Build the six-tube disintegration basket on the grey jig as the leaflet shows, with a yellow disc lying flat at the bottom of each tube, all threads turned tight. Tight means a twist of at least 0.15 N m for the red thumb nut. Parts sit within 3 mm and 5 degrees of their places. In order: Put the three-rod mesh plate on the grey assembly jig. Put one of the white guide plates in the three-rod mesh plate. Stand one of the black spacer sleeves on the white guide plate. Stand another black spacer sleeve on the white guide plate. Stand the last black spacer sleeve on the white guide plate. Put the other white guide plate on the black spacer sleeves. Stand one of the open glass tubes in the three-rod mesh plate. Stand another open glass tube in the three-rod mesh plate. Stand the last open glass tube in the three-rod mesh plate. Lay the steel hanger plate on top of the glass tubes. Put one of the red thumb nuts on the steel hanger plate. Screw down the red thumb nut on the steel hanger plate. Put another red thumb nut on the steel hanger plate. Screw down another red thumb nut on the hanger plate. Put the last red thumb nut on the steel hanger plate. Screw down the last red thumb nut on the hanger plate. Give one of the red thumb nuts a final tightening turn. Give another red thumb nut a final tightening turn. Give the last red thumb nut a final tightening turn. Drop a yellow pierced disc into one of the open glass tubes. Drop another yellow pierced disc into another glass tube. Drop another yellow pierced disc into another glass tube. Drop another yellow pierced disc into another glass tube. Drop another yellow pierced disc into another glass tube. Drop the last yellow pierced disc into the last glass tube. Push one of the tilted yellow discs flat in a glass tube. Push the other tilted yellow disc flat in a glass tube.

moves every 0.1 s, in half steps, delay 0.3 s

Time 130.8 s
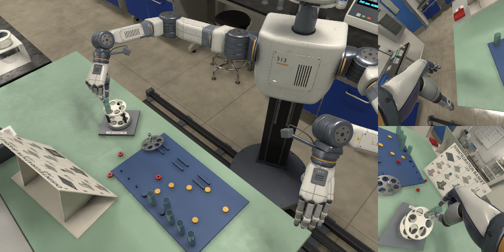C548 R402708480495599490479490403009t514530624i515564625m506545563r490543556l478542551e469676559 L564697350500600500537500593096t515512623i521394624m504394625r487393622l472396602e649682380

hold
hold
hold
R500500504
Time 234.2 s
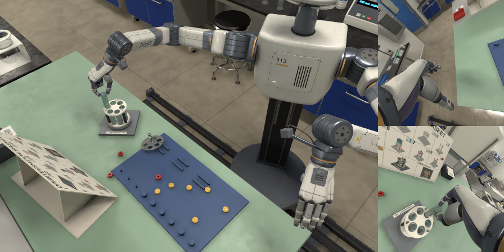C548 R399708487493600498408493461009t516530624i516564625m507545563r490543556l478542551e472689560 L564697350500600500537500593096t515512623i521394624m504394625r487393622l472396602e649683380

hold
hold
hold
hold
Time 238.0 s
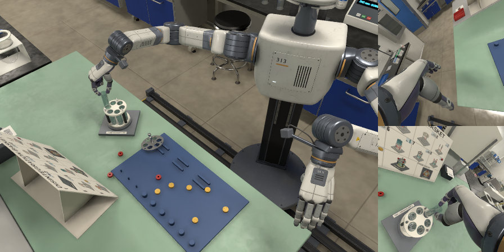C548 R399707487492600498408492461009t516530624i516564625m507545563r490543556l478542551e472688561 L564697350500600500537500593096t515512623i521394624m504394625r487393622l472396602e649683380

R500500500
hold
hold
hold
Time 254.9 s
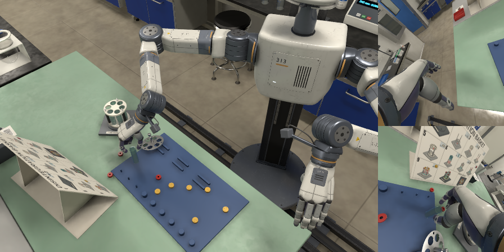C548 R431731432495600498405495470020t515522625i516572626m506544574r490540566l478539560e452672524 L564697350500600500537500593096t515512623i521394624m504394625r487393622l472396602e649683380

Rt500505499i500494499r500500499l500500499
Rt500504500i500495499r500500499l501500500
Rt500502499i500496499
Rt501507498i501491498m500500499r500500499l500500499
Rt501512497i502487497m500500497r500500497l500500497
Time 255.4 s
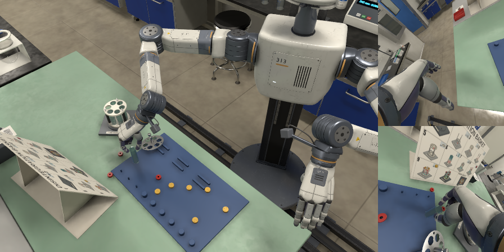C548 R431732432495600498405495470011t515528625i515565626m506544574r490540566l478539560e452672524 L564697350500600500537500593096t515512623i521394624m504394625r487393622l472396602e649683380

Rt501513497i502486496
Rm500500497r500500497l501501497
Rm500500497r500500497
Rt501513496m500500497l501501498
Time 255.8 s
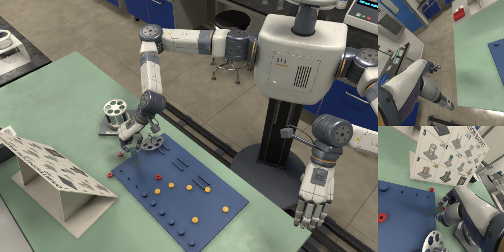C548 R431732432495600498405495470010t515529624i516563625m506544573r490540564l479539558e452672524 L564697350500600500537500593096t515512623i521394624m504394625r487393622l472396602e649683380

Rm500500497r500500497l500500498
R500496500
R500474498m500500497r500501497l500500498
R500448500
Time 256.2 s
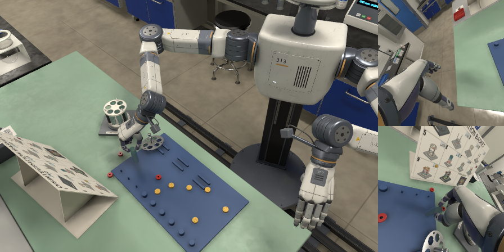C548 R431732432495600498405495470009t515529624i516563625m506544568r490540561l479540555e452672524 L564697350500600500537500593096t515512623i521394624m504394625r487393622l472396602e649683380

R496430508t501513497m500500497l500501498
R489428522
R470430551m500501498r500501499
R453434580
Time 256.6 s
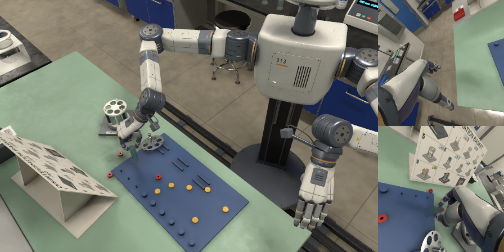C548 R431727432495600498405495470009t515529624i516563625m507544566r490541558l479540553e452672524 L564697350500600500537500593096t515512623i521394624m504394625r487393622l472396602e649683380

R438438606
R434444616r499501499l500501499
R430450623e541532581
R430456623e541538571
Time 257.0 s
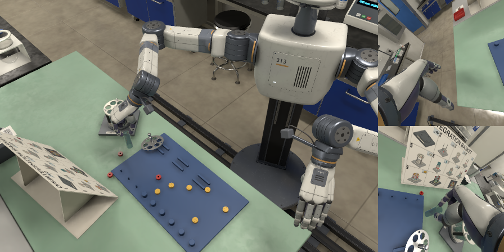C548 R426713441495600498405495470010t515529624i516563625m507545563r490542557l478541551e455672533 L564697350500600500537500593096t515512623i521394624m504394625r487393622l472396602e649683380

R428462623
R430472619
R440488604500500500500
R453504584
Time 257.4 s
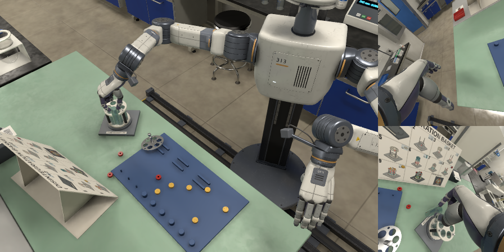C548 R411702467495600498405495470010t515529624i516563625m507545563r490543556l478542551e464679552 L564697350500600500537500593096t515512623i521394624m504394625r487393622l472396602e649683380

R474524549
R489536520e513512514
R498530502
hold
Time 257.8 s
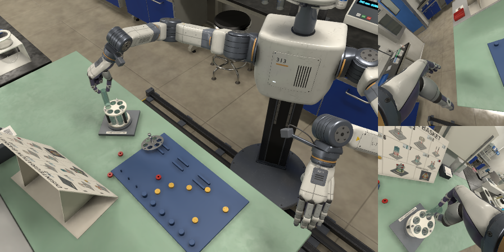C548 R400700486496600498405495469010t515529624i516563625m507545563r490543556l478542551e470682559 L564697350500600500537500593096t515512623i521394624m504394625r487393622l472396602e649683380

hold
hold
R502502502500500502500
R502506502502500504500
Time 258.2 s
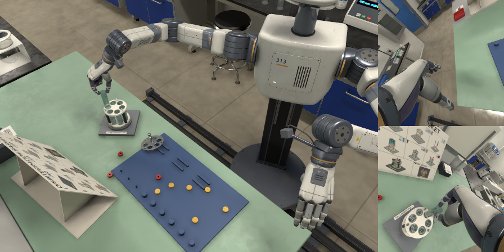C548 R399705487496600498405495469010t515529624i516563625m507545563r490543556l478542551e471684560 L564697350500600500537500593096t515512623i521394624m504394625r487393622l472396602e649683380

R502508500502500506500
R500508500
R500508500
R500508500
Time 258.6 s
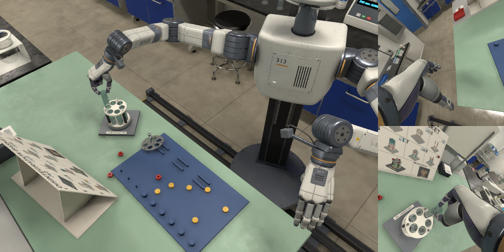C548 R399706487494600499405494469010t515529624i516563625m507545563r490543556l478542551e471684561 L564697350500600500537500593096t515512623i521394624m504394625r487393622l472396602e649683380

R500508500
R500508500
R500508500
R500508500
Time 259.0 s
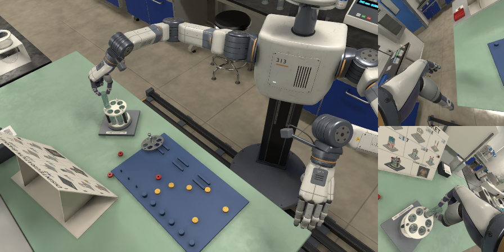C548 R399707487493600499405492469010t515529624i516563625m507545563r490543556l478542551e472684561 L564697350500600500537500593096t515512623i521394624m504394625r487393622l472396602e649683380

R500500500
R498498500
hold
hold
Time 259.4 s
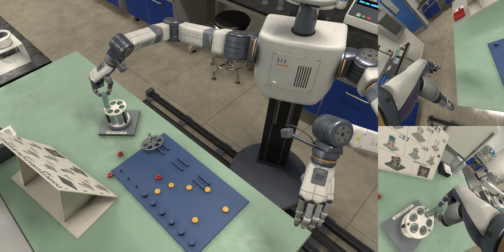C548 R399708487492600499405492469010t515529624i516562625m507545563r490543556l478542551e472684562 L564697350500600500537500593096t515512623i521394624m504394625r487393622l472396602e649683380

hold
hold
hold
R500494500
